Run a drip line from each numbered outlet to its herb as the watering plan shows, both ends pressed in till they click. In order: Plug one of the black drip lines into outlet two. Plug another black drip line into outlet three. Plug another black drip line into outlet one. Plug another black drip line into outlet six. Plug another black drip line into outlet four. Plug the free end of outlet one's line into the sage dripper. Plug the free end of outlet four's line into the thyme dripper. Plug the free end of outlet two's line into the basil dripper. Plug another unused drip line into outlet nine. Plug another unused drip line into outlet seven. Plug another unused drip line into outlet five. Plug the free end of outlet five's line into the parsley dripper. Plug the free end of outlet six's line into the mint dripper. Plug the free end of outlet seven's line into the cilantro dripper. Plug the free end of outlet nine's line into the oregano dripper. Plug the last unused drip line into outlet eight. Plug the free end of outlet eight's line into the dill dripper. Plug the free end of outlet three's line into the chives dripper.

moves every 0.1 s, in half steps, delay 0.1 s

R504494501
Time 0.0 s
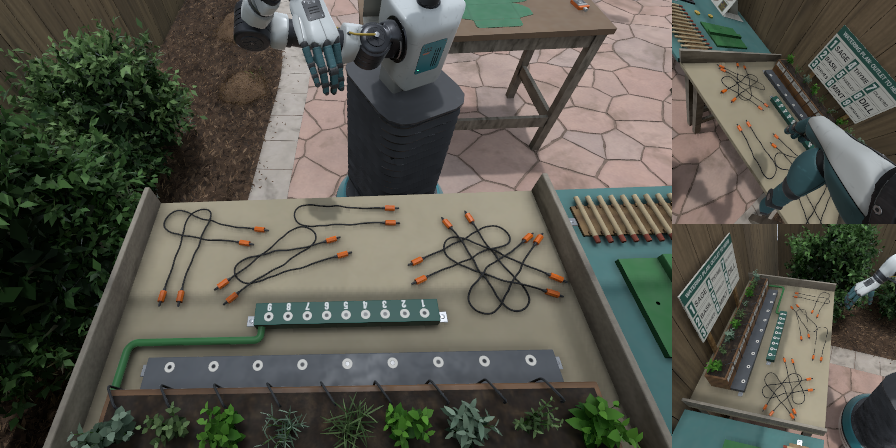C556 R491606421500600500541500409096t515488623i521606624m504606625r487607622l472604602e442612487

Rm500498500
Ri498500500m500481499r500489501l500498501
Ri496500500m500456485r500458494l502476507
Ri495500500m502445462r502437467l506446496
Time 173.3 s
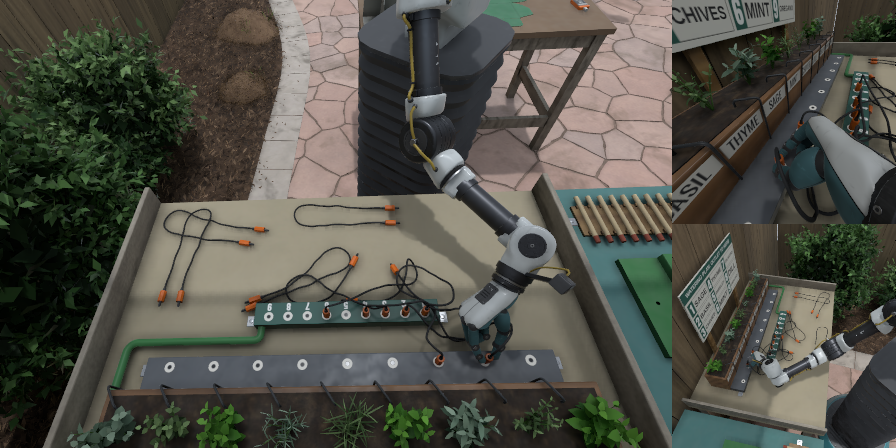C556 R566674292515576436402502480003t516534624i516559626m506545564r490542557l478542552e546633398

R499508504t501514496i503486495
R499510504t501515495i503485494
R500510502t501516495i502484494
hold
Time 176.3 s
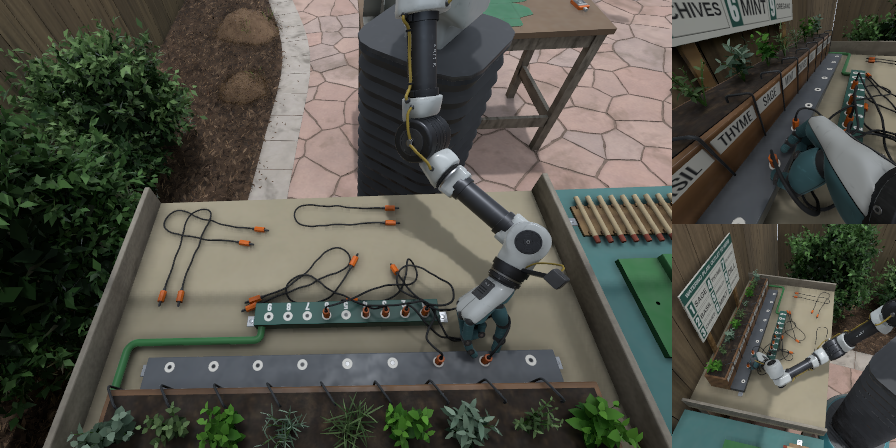C556 R565675296515576437402502480017t515525624i515569625m507544571r490540565l478540557e543635401

R484418558504498501500l500500502
R471418549520492500500m500500502
R459434540540486502500t500501500
R450456532553482503500
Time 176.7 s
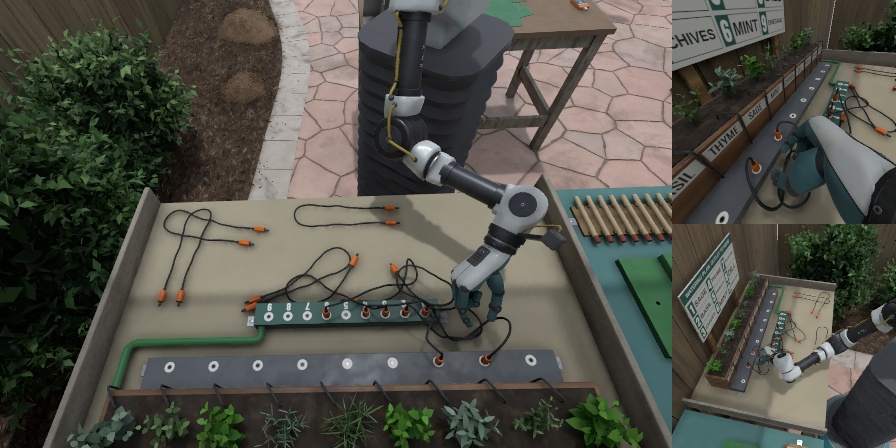C556 R561662307516579441403503478016t515525624i515568625m507544573r490540566l478539559e531637405

R451474528554480505500
R451484528554480505500
R453488529556478506500
R453490531556478506500
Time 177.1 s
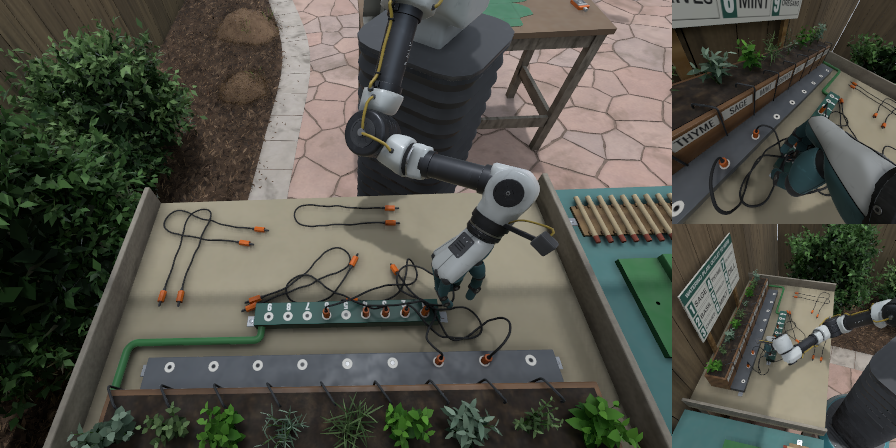C556 R551657314519595474406510468015t515526624i515568625m507544574r490540566l479539560e514626395

R452492533554480503500
R447494536554480503500
R447496538555480501500
R444500541556480498500
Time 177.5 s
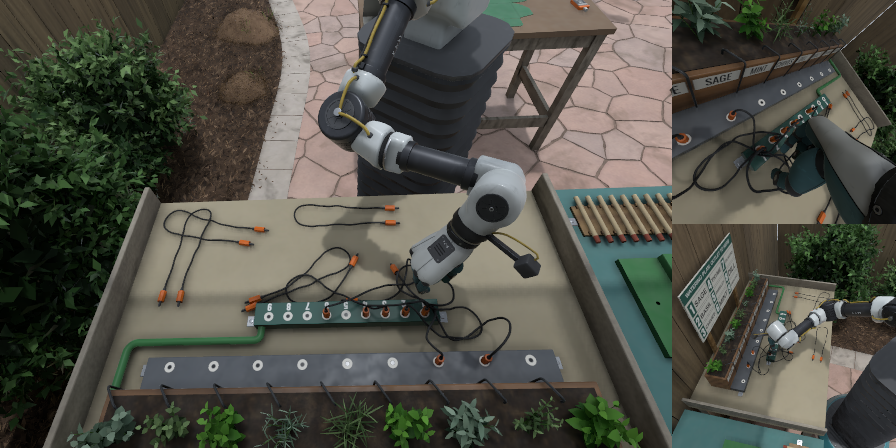C556 R541656322517598513411521460015t515526624i515568625m507544574r490540566l479539560e501609387

R443504545555482493500
R437512548553482489500
R434522551550482484500
R430546551542480476500
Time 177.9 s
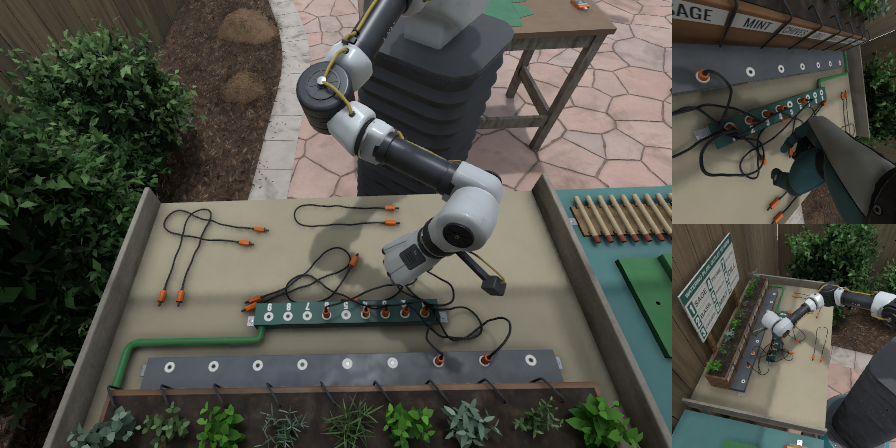C556 R529657332516585550417539460015t515526624i515568625m507544574r490540566l479539560e493592383

R433566545531480472500
R461572531516484475500
R497564516503490484500
R527552508499494494500
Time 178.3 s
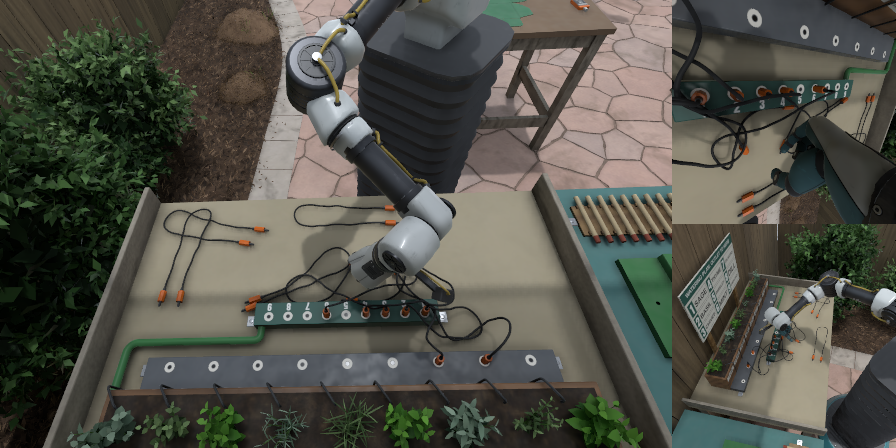C556 R517669340521568570431561461015t515526624i515568625m507544574r490540566l479539560e489585383

R535540507
R534530505
R524518503
R514508503
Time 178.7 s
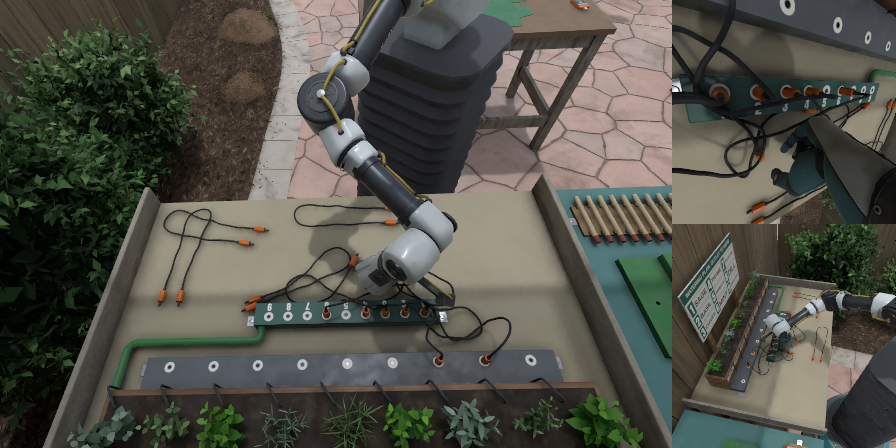C556 R522678341521567571434563459015t515526624i515568625m507544574r490540566l479539560e494604388

hold
hold
hold
hold
